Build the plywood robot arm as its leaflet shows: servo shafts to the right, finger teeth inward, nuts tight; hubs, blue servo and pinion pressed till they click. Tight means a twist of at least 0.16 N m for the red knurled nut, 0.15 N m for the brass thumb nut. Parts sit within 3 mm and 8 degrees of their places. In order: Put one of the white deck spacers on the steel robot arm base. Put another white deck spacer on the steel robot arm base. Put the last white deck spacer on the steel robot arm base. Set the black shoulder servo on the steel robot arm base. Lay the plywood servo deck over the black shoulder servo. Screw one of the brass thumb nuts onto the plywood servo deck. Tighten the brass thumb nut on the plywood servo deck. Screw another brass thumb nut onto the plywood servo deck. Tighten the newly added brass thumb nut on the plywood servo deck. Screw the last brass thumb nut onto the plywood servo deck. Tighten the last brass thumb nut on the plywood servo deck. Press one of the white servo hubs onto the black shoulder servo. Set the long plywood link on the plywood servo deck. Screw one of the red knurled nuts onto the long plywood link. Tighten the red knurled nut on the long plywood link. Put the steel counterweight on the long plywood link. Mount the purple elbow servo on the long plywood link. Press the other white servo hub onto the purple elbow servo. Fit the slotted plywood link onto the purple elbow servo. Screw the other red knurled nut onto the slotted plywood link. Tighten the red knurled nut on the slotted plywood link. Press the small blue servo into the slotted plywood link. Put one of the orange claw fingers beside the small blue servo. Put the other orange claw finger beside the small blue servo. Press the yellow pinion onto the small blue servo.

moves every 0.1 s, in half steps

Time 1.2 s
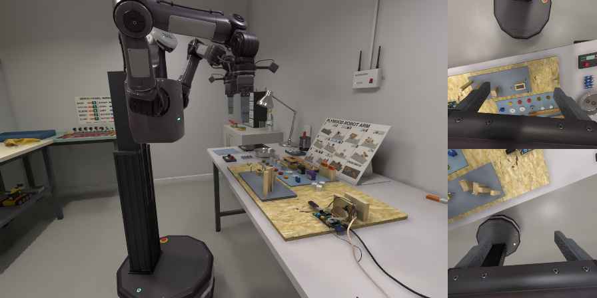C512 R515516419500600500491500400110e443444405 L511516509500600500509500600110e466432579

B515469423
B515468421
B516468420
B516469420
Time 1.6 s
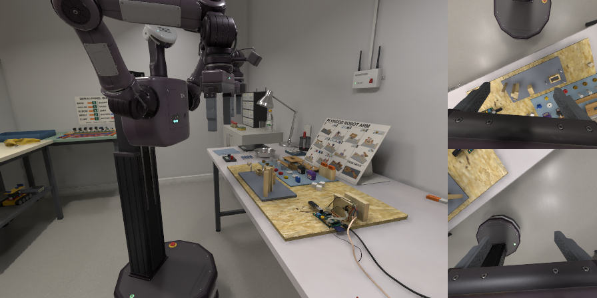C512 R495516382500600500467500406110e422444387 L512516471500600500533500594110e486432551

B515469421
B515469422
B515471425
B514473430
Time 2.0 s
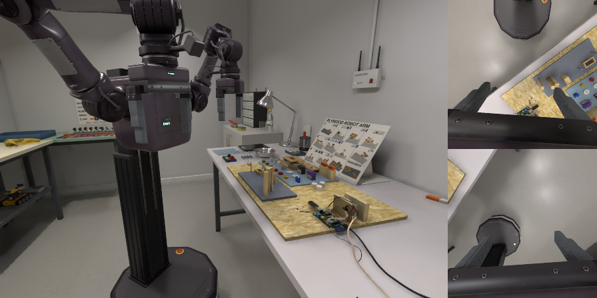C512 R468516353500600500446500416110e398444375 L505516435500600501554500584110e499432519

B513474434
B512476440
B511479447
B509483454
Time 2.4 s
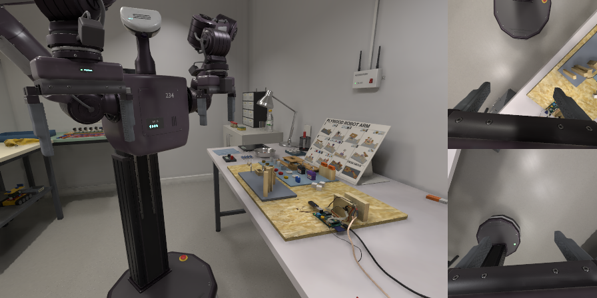C512 R443516336500600500432500427110e377444370 L495516410500600501568500573110e503432492

B508486462
B506489470
B504492479
B503495488
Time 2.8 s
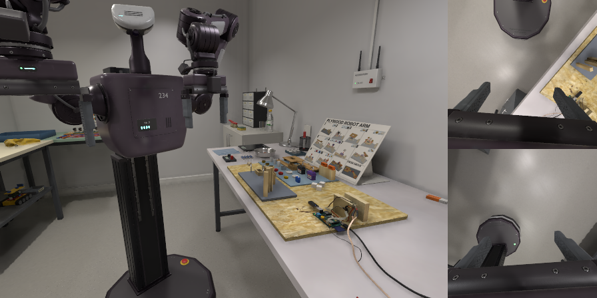C512 R431516330500600500426500433110e366444369 L488516400500600500574500567110e504432479

hold
hold
hold
hold
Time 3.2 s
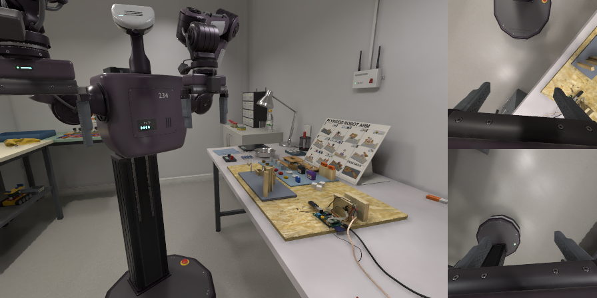C512 R431516330500600500426500433110e366444369 L489516400500600500574500567110e504432478

hold
hold
R501506502e506508498 L501508502e501508496
R501522504e506522498 L501522504e501524497
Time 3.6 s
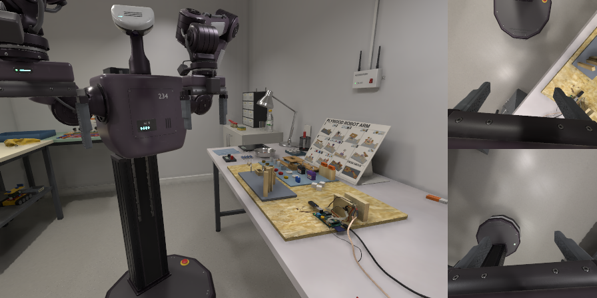C512 R431518330500600500426500433110e366445368 L488518399500600500574500567110e504433477

R501536504e504536499 L501538504e501538497
R499544504e503544497 L501544504e501544496
R499542503e503544497 L499542503e501544496
R499532503e504538501 L499534503e497540499
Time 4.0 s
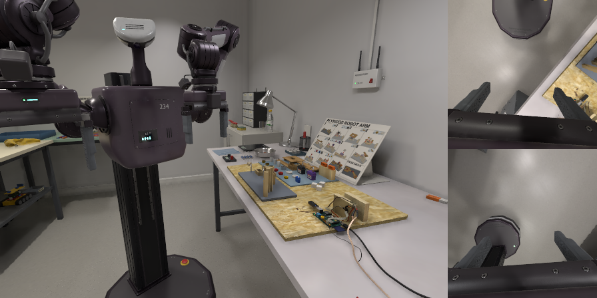C512 R431527330500600500426500433110e365454368 L488527399500600500574500567110e504441477

R499516504e507522502 L499518504e496524499
Le499506498
hold
L501500502
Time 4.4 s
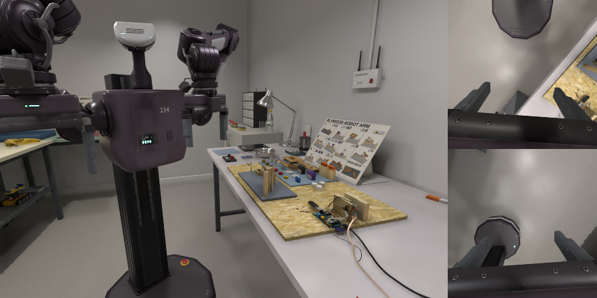C512 R431528330500600500426500433110e365456369 L488529400500600500574500567110e504444478

hold
hold
hold
L497500503499498503500
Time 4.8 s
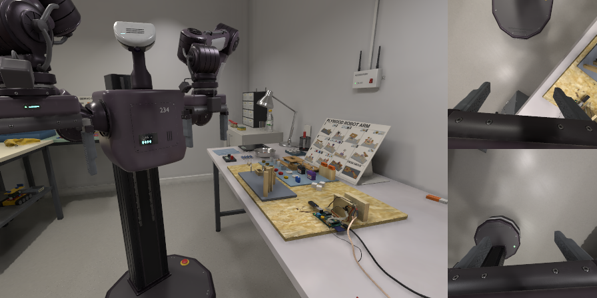C512 R431529330500600500426500433110e366456369 L488529399500600500574500567110e504444477

L492500503500494506500
L488500502500492511500
L485500499499488515500
L480500499500484519500
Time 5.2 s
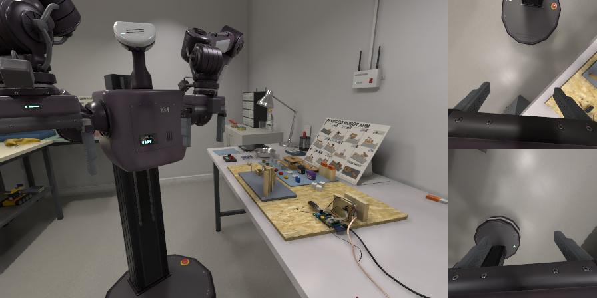C512 R431528330500600500426500433110e365456369 L485529399491600500568507573110e508446477

L478498499502482523500
L478496497503478526500
L478494497505474530500
L478492497508472533500
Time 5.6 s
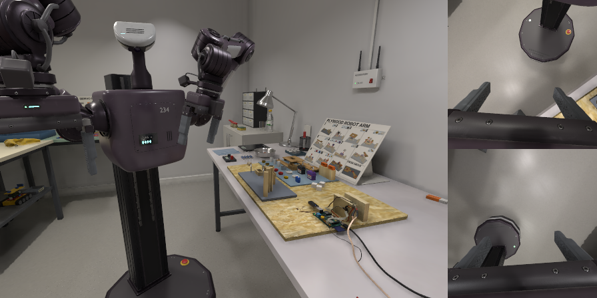C512 R431529330500600500426500433110e365456369 L480528397470595499552517584110e518453478

L482488496508468535500
L488484496512464538500
L495480498515460541500
L503478497520458544500
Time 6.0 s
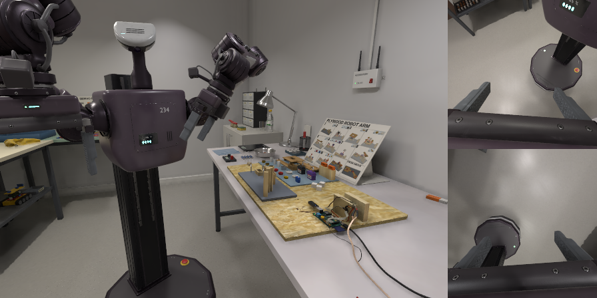C512 R431529330500600500426500433110e365456369 L478525396444583496519518596110e531465480

L514478497523456545500
L525478497525454546500
L536480500530452549500
L550484503535452549500
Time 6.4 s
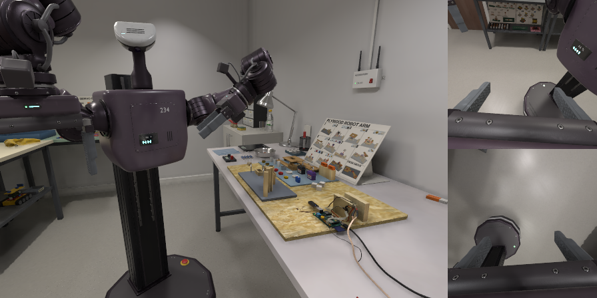C512 R431528330500600500426500433110e365456369 L485520395421560486480497598110e542482487

L564490507539452550500
L576496511542450551500
L585504518546450551500
L593512528549452553500
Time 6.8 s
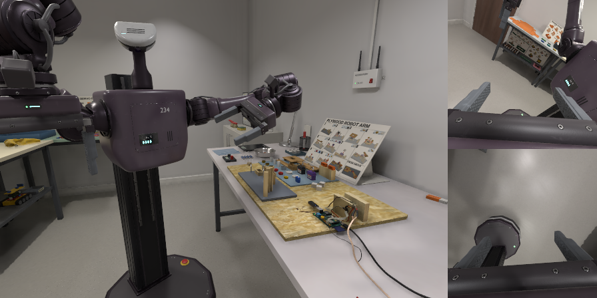C512 R431528330500600500426500433110e365456369 L503520398411533469456454577110e546501501

L600522536551454552500
L604530547553454551500
L604536558554454549500
L601540568556456548500
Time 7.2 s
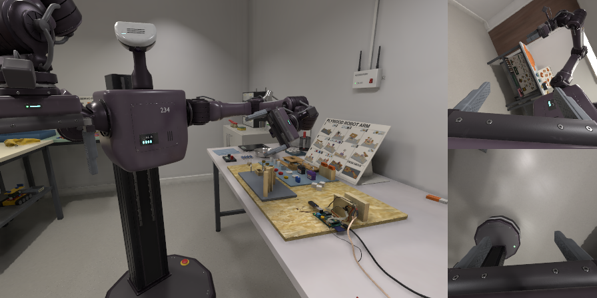C512 R431528330500600500426500433110e365456369 L526528410417516447462414534110e542512519

L596542578556458548500
L591544586556460548500
L583540593554462544500
L575534596554462542500e453476557
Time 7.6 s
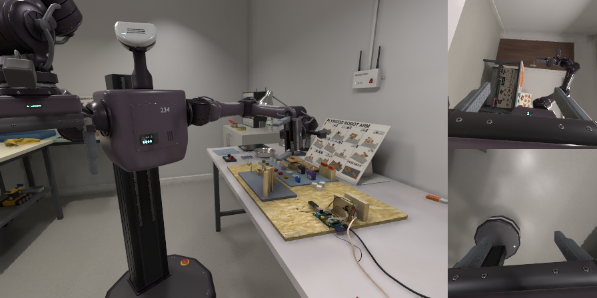C512 R431528330500600500426500433110e365456369 L546537430431514429493401488110e531512535

L566528600553462540500e451464552
L561526605557462541500e452448545
L558524607557462539500e457440533
L561538610562454537500e459438523
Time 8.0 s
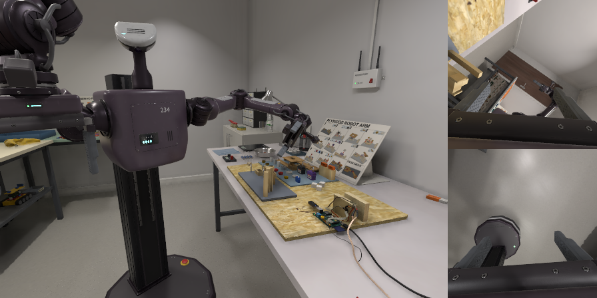C512 R431528330500600500426500433110e365456368 L560543453448528419532418452110e520502545

L572556629571442536500e459436517
L578572657579428535500e460434506
L572576687582420534500e460432502
L557564709581420530500
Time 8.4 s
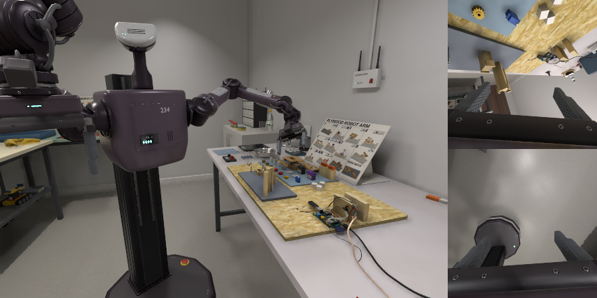C512 R431528330500600500426500433110e366456369 L576559490480565426579466449110e511487548

L536544717577422525500
R497500499 L517518711573428520500
L500494700567434516500e480448480
L488478683562442512500e482458481
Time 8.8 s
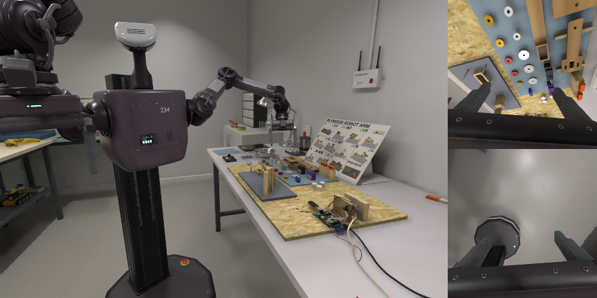C512 R431528330500600500426500433110e366456368 L578561535498593463599498490110e505474545

L481468658551454507500e487466481
L479464629544464505500e492472484
L477466602536472504500e495480487
L478472576527480503500e496486489
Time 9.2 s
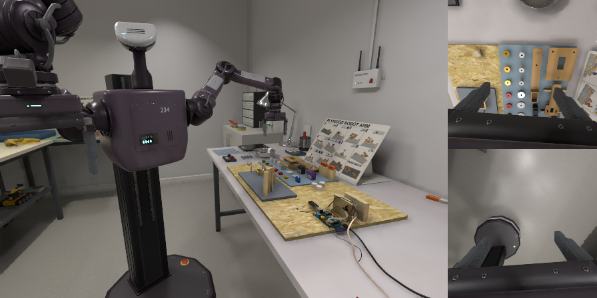C512 R431528330500600500426500433110e366456368 L574553562500600493599501516110e502468541

L484480550520486501500e497490492
L489488529511492500500
L493496511504498501500
hold
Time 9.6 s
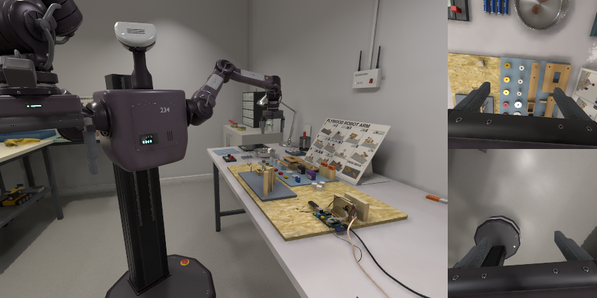C512 R431528330500600500426500433110e366456368 L572551567500600500598500522110e501466540

hold
L498498501
L498500501500500500460
L496514499500500500460
L496530499500500500460
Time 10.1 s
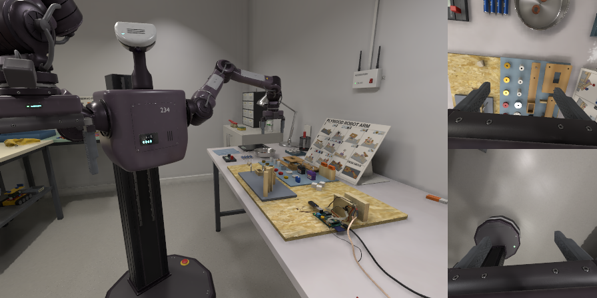C512 R431528330500600500426500433110e366456368 L572553567500600500598500522110e501467541

L498552501
L498570501
L496578499499502498460
L496576499499502498460
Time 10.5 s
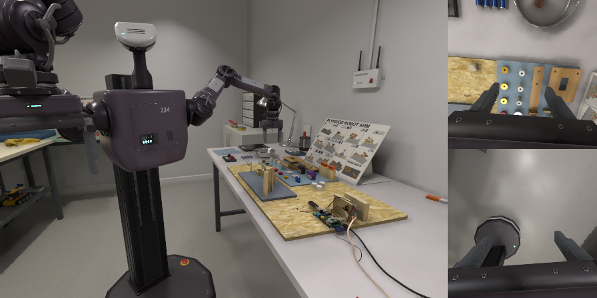C512 R431528330500600500426500433110e366456368 L572567567500600500598500521072e502473545

L496560499502500499460
L497540499502500499460
L497520499499500498460
L498506501499500498468
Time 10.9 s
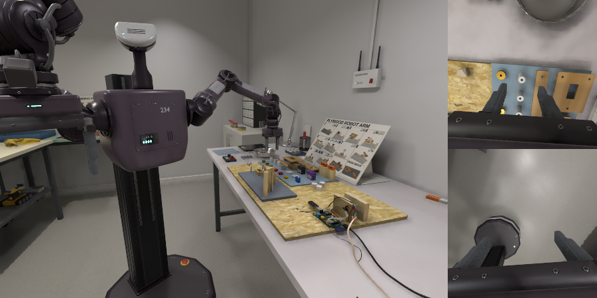C512 R431528330500600500426500433110e366456368 L572577567500600500598500521046e504477547

L496498501
hold
hold
hold
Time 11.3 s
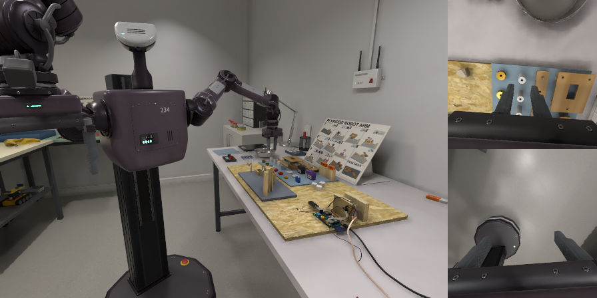C512 R431528330500600500426500433110e366456368 L572577567501600500598499521029e503477547

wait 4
L496496501
hold
hold
L496498499
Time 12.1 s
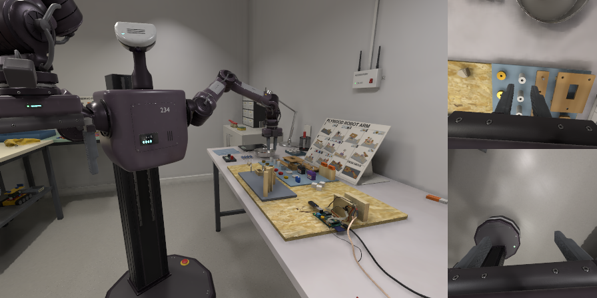C512 R431528330500600500426500433110e366456368 L572577567501600500598499521029e503477547

hold
L498500501
L498514501
L497532499
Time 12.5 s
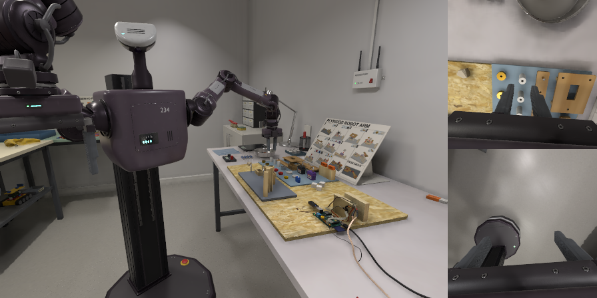C512 R431528330500600500426500433110e366456368 L571578567500600500598500521029e503478548

L497542499
L498544501501498502500
L498538501
L498528501
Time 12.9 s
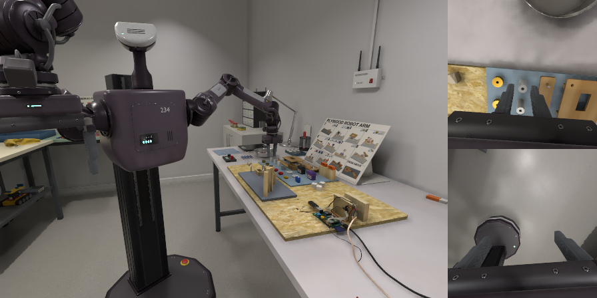C512 R431528330500600500426500433110e366456368 L572588567499600500598501522029e506482548

L498514501
hold
hold
L497498499499500498472
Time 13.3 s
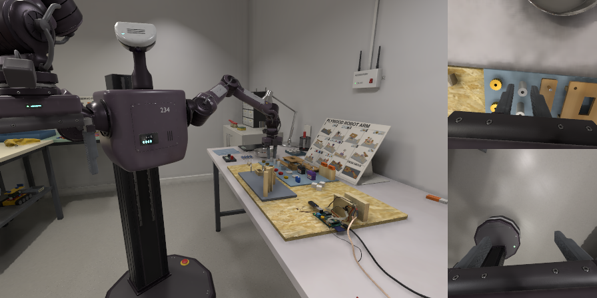C512 R431528330500600500426500433110e366456368 L572590567500600500598500522029e507483549

hold
L496498501
hold
hold
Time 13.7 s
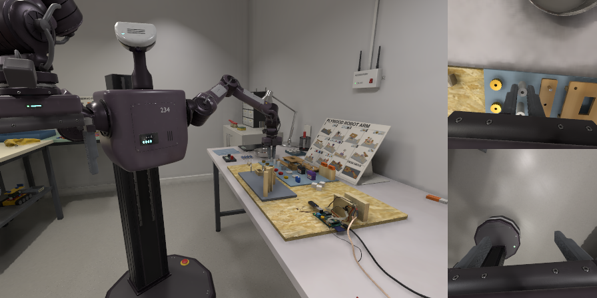C512 R431528330500600500426500433110e366456368 L571590567500600500598500522015e506483549

hold
hold
hold
L497476497
L491454488
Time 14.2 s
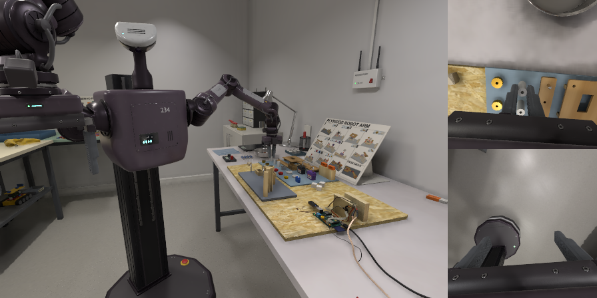C512 R431528330500600500426500433110e366456368 L571587566500600500598500522015e506482549

L478444461
L465446434
L457454418
L452466409
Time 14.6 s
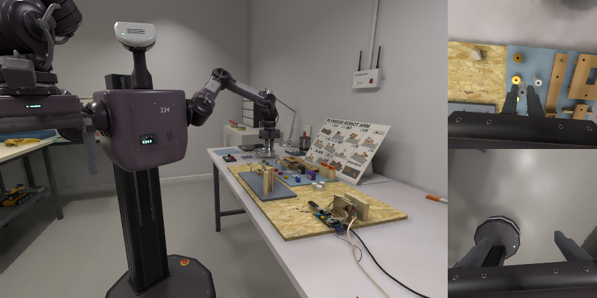C512 R431528330500600500426500433110e366456368 L564577551501600500598499522015e496475549

L451476405
L451484405
L451494405
L453500411
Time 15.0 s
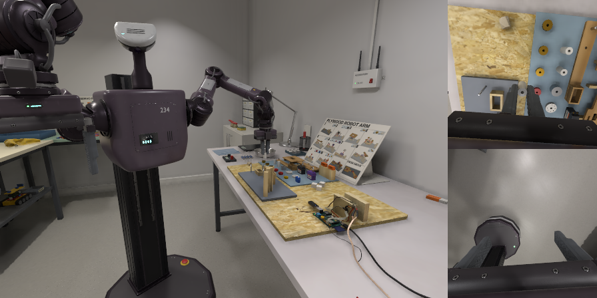C512 R431528330500600500426500433110e366456368 L554574530501600500598499522015e489472550

L464508430
L475512454
L487508477
hold
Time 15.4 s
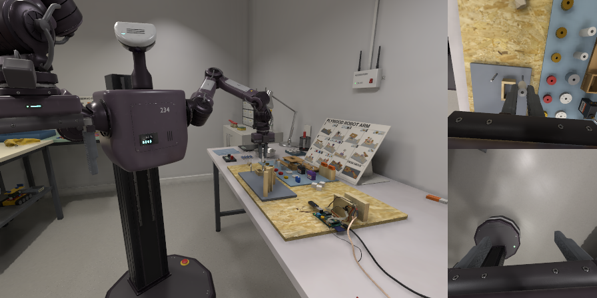C512 R431528330500600500426500433110e366456368 L550576521500600500598500522015e489473550

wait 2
L498500501
hold
L498502501
L498504501
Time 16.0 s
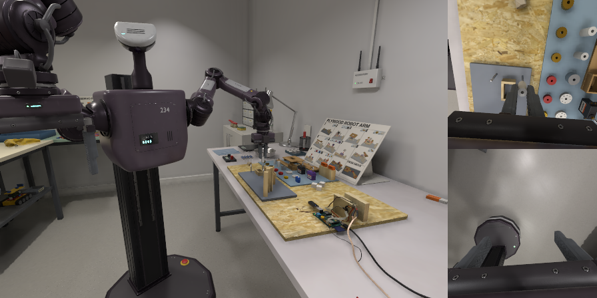C512 R431528330500600500426500433110e366456368 L550576522500600500598500522015e489474551

L498504501
L498502501
L498502501
L498506501
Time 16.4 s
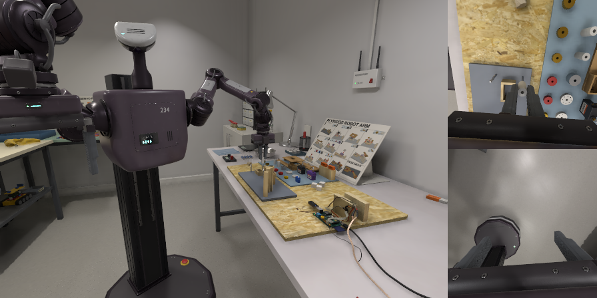C512 R431528330500600500426500433110e366456368 L550577522500600500598500522015e489474551

L498510501
L498512501
L498494501
hold
